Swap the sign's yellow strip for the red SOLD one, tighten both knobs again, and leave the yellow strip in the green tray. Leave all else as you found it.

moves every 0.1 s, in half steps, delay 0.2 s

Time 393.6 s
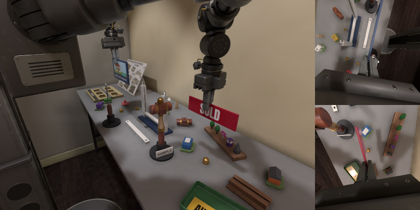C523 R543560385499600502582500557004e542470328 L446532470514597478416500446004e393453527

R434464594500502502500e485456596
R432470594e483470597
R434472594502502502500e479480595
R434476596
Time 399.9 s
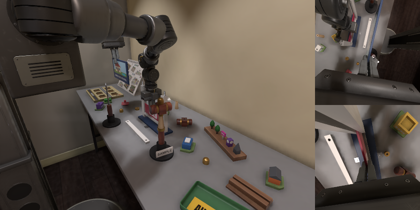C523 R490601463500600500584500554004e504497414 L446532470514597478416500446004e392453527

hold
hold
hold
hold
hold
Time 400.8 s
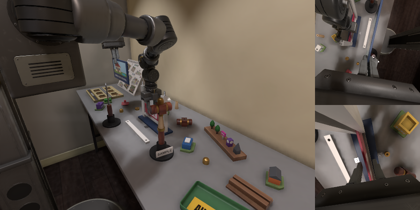C523 R490600463500600500584500554030e505496414 L446532470514597478416500446004e392453527

R498394500
R498388500e512414490
R500386500
R500382500
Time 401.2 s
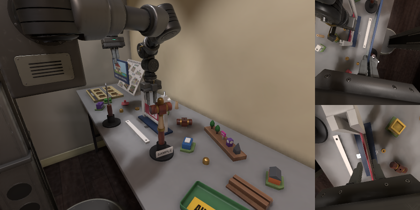C523 R490585463500600500584500554030e508486413 L446532470514597478416500446004e392453527

R507386493498498500516
R519394480498494500500
R542418462498482500500 L512498498
R564452441500468500500e549450436 L532496496500500498500
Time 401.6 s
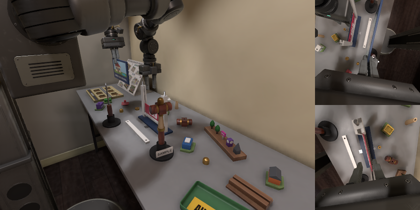C523 R490563463500600500584499554031e509470410 L446532470514597478416500446004e392453527

R582484426500458500500e558466426 L564496494
R589498421500454502500e560476420 L595494495498500498500
R587504419498452502500 L613492493498500498500
R582508418498452500500 L619490494497500496500
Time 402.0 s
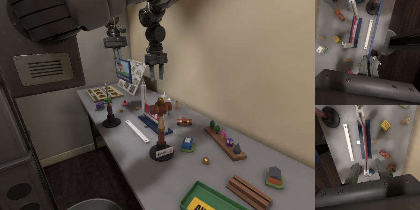C523 R501551453501600500572499569046e518460398 L451531470515596478416500446004e397453526

R578512416500452500500 L619496494497500496500
R576518415500452500500 L617506495497500496500
R569528412500454500500e538502422 L595526495497500496500
R566536408500452498500e534506422 L560550497
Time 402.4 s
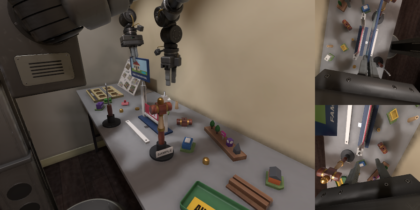C523 R517553437500600500547500589046e528457382 L474530468515596476416500446004e412454519

R559542412500452500500e531512425 L524562500
R551550411500452500500e534532420 L502558502
R544556410500452500500e534548420 L496538501
R539560412500454500500e532558419 L498516500
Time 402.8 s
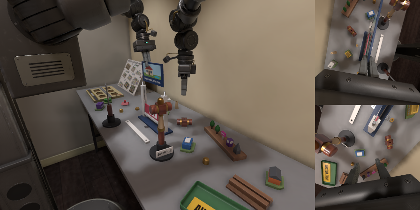C523 R532561418500600500512500599046e537460362 L488540468516595475416500446004e423462515

R540564409500452498500e527560416
R538566410500452498500e520562421
R535568414500452500500e515564418
R534570419500454500500e510570421
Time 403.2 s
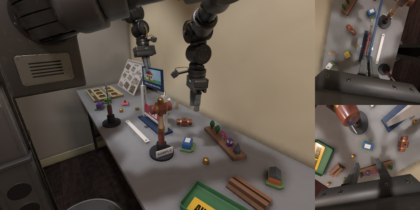C523 R540573400500600500480500598046e542472346 L488543468517595475416500446004e423463516

R531580427500452500500e505566438 L498500500498500500500
R527592438500452498500e501572453 Le500500500
R517600458500454498500e498576476
R508606476500456500500e497574494
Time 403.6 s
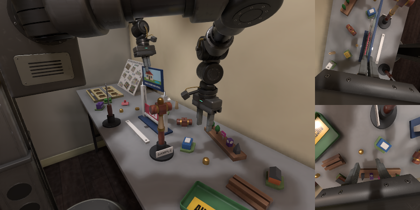C523 R545585386500600500454500589046e543482335 L487543468517595474416500446004e423463516

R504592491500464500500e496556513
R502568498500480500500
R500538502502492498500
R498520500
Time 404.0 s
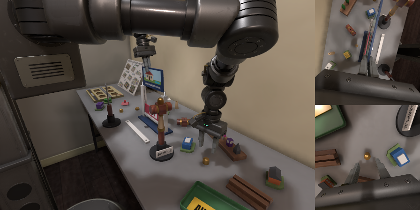C523 R548607380500600500429500570046e543497335 L487543468516595474416500446004e423463516

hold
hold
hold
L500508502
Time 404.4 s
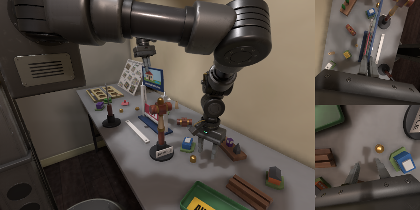C523 R548611380500600500428500569046e543499335 L487543468516595474416500446004e423463516

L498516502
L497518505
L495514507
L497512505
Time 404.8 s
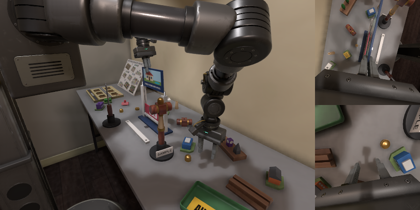C523 R548610380500600500428500569046e543499335 L487544468516595474416500446004e423464516

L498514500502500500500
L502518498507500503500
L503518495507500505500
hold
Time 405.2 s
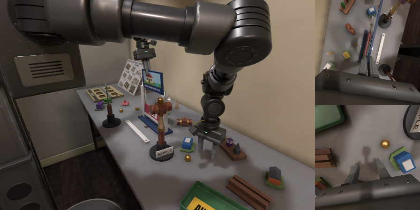C523 R548610380500600500428500569046e543499335 L487547468517595474416500446004e423466517

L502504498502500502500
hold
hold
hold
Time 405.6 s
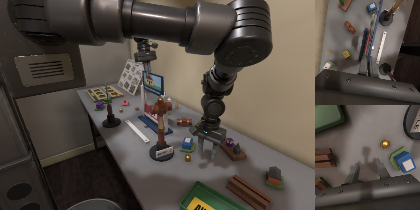C523 R548610380500600500428500569046e543499335 L488550468514596477416500446004e426467514

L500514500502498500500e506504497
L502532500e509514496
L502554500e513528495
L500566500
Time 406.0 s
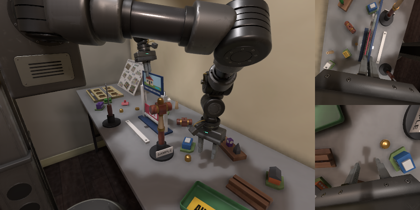C523 R548610380500600500428500569046e543499335 L488550468514596478416500446004e427467514

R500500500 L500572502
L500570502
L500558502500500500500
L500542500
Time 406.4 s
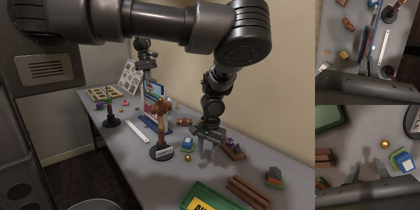C523 R548610380500600500428500569046e543499335 L488563467514597478416500446004e429474514

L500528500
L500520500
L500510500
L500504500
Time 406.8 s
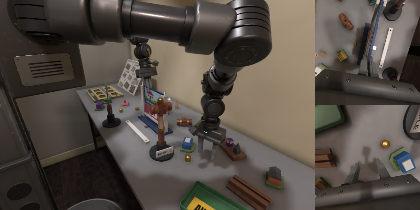C523 R548610380500600500428500569046e543499335 L488572468514597478416500446004e430481514

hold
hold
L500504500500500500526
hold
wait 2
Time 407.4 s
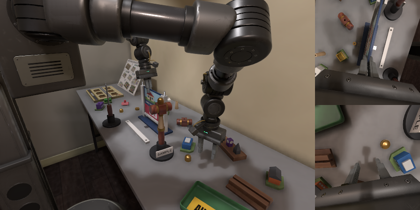C523 R548610380500600500428500569046e543499335 L488573468514597478416500446004e430481513

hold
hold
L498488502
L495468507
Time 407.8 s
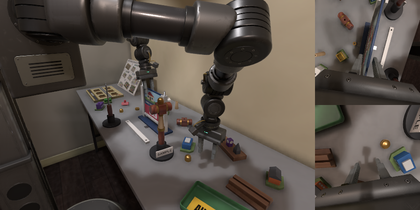C523 R548610380500600500428500569046e543499335 L488574468514597478416500446030e430482513

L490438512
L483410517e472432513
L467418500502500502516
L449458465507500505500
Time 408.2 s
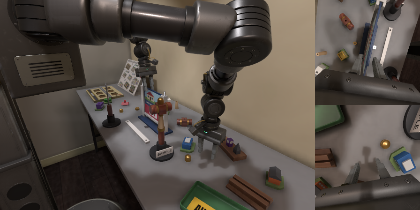C523 R548611380500600500428500569046e543499335 L487568469514597478416500446030e429478515

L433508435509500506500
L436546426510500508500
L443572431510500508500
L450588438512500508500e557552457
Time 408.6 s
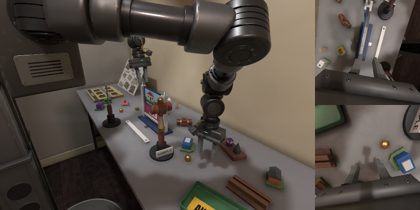C523 R548610380500600500428500569046e543499335 L478558464512598482416501446030e427470515

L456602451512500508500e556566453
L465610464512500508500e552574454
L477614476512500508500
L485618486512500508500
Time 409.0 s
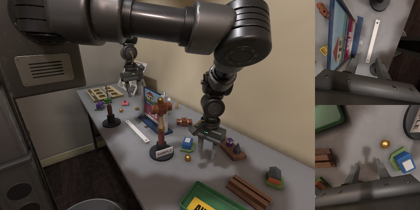C523 R548610380500600500428500569046e543499335 L467577451506599490416500446046e439484505

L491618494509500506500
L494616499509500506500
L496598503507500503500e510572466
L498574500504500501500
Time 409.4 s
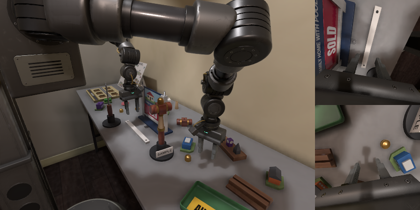C523 R548610380500600500428500569046e543499335 L464598448502600497416500446046e443497499

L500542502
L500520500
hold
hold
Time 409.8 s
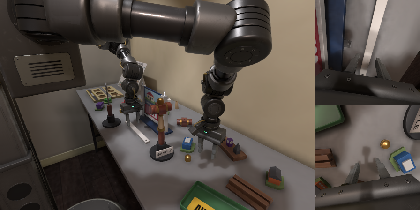C523 R548610380500600500428500569046e543499335 L464614448500600500416500446046e444509494

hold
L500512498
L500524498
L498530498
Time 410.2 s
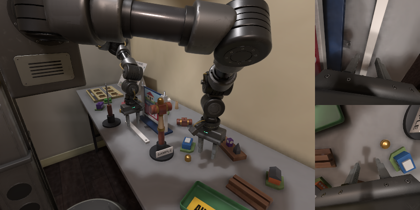C523 R548610380500600500428500569046e543499335 L464614449500600500416500446046e444509494

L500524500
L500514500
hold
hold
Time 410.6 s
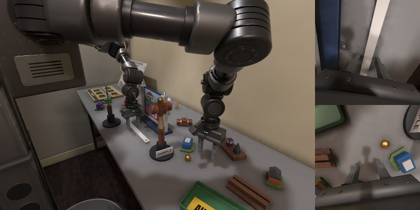C523 R548610380500600500428500569046e543499335 L464619448500600500416500446046e444513493

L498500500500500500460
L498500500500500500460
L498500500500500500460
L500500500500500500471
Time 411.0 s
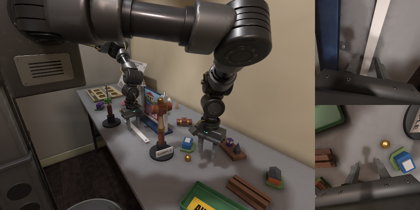C523 R548610380500600500428500569046e543499335 L464619448500600500416500446036e443513493

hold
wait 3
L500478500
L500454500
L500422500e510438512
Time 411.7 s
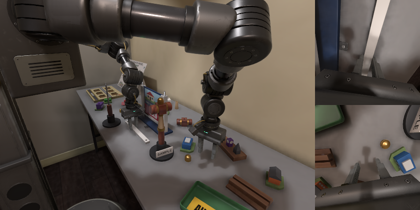C523 R548610380500600500428500569046e543499335 L464619448500600500416500446023e443513493

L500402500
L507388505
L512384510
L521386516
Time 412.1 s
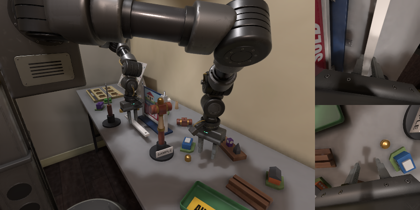C523 R548610380500600500428500569046e543499335 L464606448500600500416500446023e445503496

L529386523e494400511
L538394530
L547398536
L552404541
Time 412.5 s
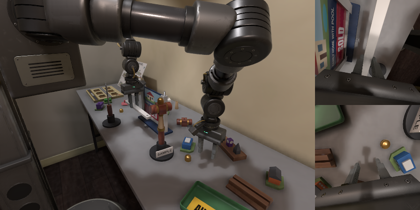C523 R548610380500600500428500569046e543499335 L468584451500600500416500446023e444485499

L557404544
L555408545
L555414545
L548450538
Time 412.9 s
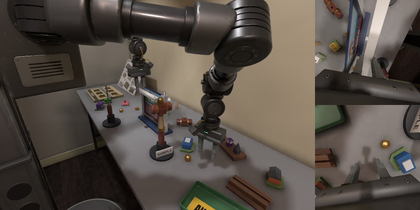C523 R548610380500600500428500569046e543499335 L477564459500600500416500446023e441470501

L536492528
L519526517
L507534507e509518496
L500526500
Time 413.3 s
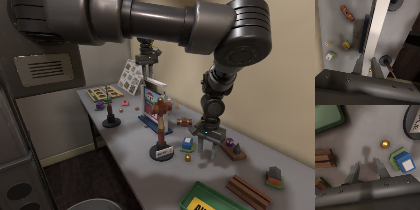C523 R548610380501600500428500569046e543499335 L487554466500600500416500446023e440463500

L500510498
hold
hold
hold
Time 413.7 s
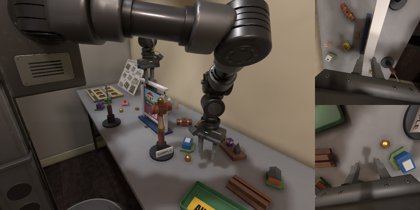C523 R548610380500600500428500569046e543499335 L488559467500600500416500446023e441466499

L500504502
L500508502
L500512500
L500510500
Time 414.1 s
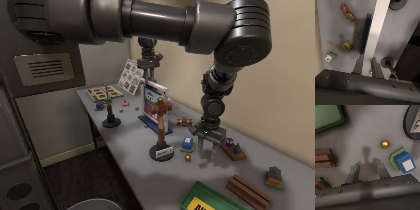C523 R548610380500600500428500569046e543499335 L488559467500600500416500446023e441466499

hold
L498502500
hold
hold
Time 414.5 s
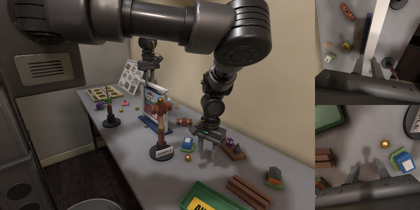C523 R548610380500600500428500569046e543499335 L488561467500600500416500446023e442467499

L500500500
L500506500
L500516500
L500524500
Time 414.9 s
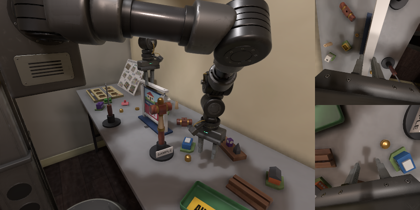C523 R548610380500600500428500569046e543499335 L488561467500600500416500446023e442467499

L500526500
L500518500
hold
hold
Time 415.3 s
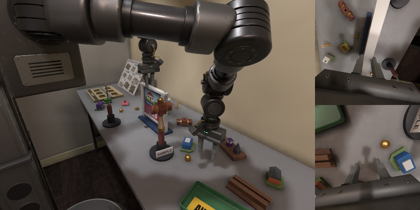C523 R548610380500600500428500569046e543499335 L488565467500600500416500446023e442470499

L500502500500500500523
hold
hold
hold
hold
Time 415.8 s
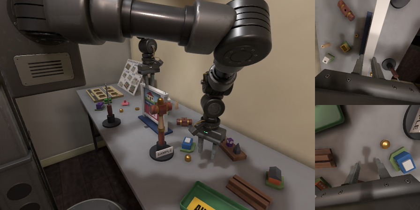C523 R548610380500600500428500569046e543499335 L488566467500600500416500446030e443471499

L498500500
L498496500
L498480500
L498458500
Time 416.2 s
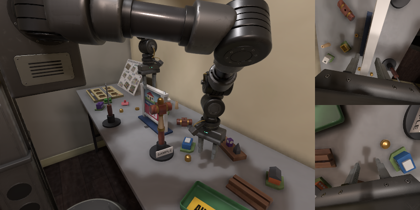C523 R548610380500600500428500569046e543499335 L488566467500600500416500446046e443471499

L482442501500498500500
L460440503500496500500
L432476508500492500500e458476538
L412520518500488500500e453506551
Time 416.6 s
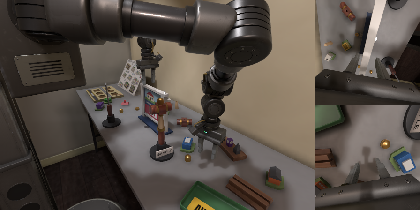C523 R548611380500600500428500569046e543499335 L485556467500600500417500445046e439465502

L404552532498486502500e448528558
L409556545498486502500e442538562
L414554554500486500500
L419554560500486500500
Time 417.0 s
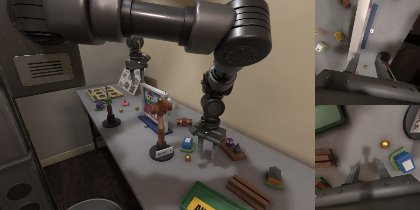C523 R548610380500600500428500569046e543499335 L469561472500600500421500439046e432466509

L423554567500486500500
L428552572500486500500
L431552576500486500500e415534548
L433552577500486500500e418528540
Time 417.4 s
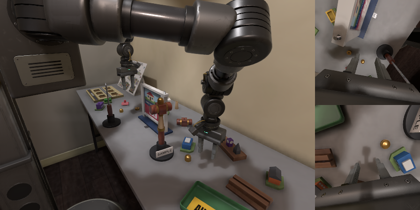C523 R548610380500600500428500569046e543499335 L452573486500600500428500430046e414476524

L433556575500486502500e417536536
L438560570500486500500e422542529
L448576558500484500500
L458590548502484500500
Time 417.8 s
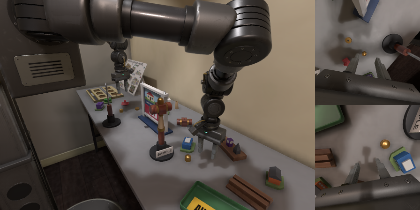C523 R548611380500600500428500569046e543499335 L441583499500600500434500425046e402481530

L473600529502486500500
L488598514500488500500
L496580503500492500500
L500556500e513536492
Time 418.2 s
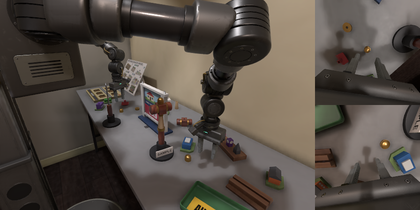C523 R548610380500600500428500569046e543499335 L434600507500600500442500418046e392493533

L500528500
hold
L500500500
hold
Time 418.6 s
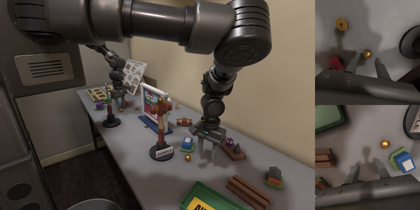C523 R548610380500600500428500569046e543499335 L433611507500600500444500417046e393501532

hold
R482492503
R461486507
R433488512
R419498515
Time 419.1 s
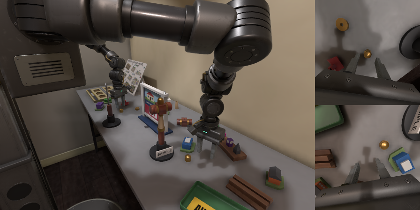C523 R546610381500600500428500569046e543499335 L433611507500600500444500417046e393501532

R426508516
R449512509
R474510505
R490504500
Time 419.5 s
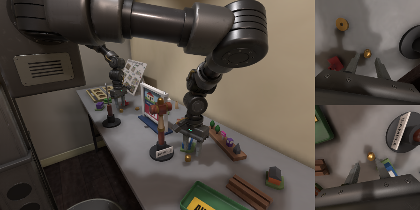C523 R532610383501600500428500569046e542500337 L433610507500600500444500417046e393501532

hold
hold
R500500500
R500506502 L500510500
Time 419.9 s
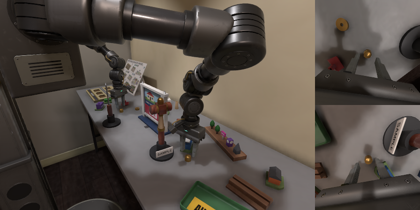C523 R530610383501600500428500569046e542501338 L433610507500600500444500417046e393501532

R501518506 L502528498
R499528506 L502542498
R499534504 L502542500
R500534502 L502530500
R500528500 L500516500
